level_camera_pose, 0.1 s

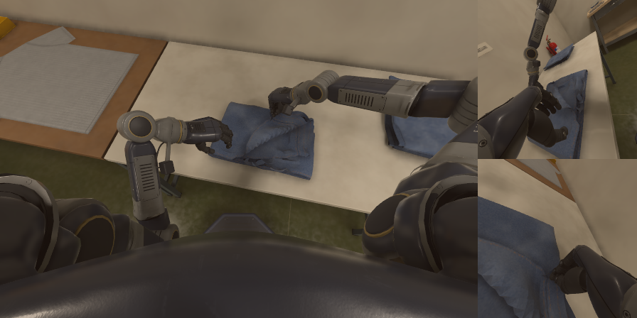R 141 578 453, 0 100 0, -69 0 72, 0, tips 12 48 121, 21 44 123, 2 52 128, -12 47 122, -28 49 109. L -61 497 259, 25 97 8, -91 26 -31, 36, tips 15 -21 124, 21 -73 126, 4 -72 125, -13 -73 122, -28 -75 109. Base. Head 0 66. Camera 1460, 0 91 40, 100 0 0
R535645363500600500431500572000t500500500i500500500m500500500r500500500l500500500 L485624315525597508409526469036t500500500i500500500m500500500r500500500l500500500 B500500500 E500500

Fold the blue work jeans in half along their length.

R536643363500600500431500572000t508528483i497483490m503484491l500501500
